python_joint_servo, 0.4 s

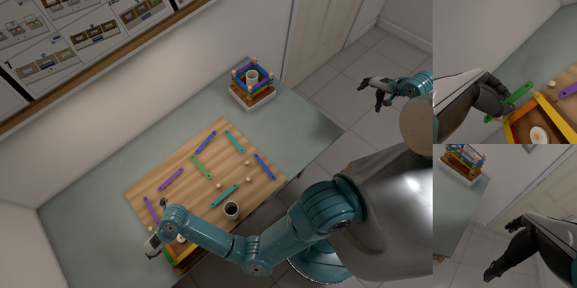R joints 13 17 -8 136 11 -103 18, 414 -228 168, 0 0 -100, 100 0 0, 96, tips 15 -12 123, 21 106 124, 4 106 125. L joints -7 31 60 99 -5 -96 55, 156 727 131, -2 4 -100, 37 -93 -5, 15, tips 16 -31 125, 21 -61 126, 4 -62 126. Torso joints 340. Base. Camera -4 452 1070, 45 -4 -89, -31 -94 -12
right.servo_j([0.224, 0.293, -0.141, 2.375, 0.184, -1.805, 0.315])
right.gripper.move(0.096)
right.move_thumb(0.015, -0.012, 0.123)
right.move_index(0.021, 0.106, 0.124)
right.move_middle(0.004, 0.106, 0.125)
left.servo_j([-0.127, 0.549, 1.040, 1.728, -0.093, -1.683, 0.958])
left.gripper.move(0.015)
left.move_thumb(0.016, -0.031, 0.125)
left.move_index(0.021, -0.061, 0.126)
left.move_middle(0.004, -0.062, 0.126)
torso.move(0.340)
base.move(0.000, 0.000, 0.000)

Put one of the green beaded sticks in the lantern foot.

left.servo_j([-0.126, 0.543, 1.037, 1.721, -0.096, -1.672, 0.962])
left.gripper.move(0.000)
left.move_thumb(0.017, -0.036, 0.124)
left.move_index(0.021, -0.057, 0.125)
left.move_middle(0.004, -0.061, 0.125)
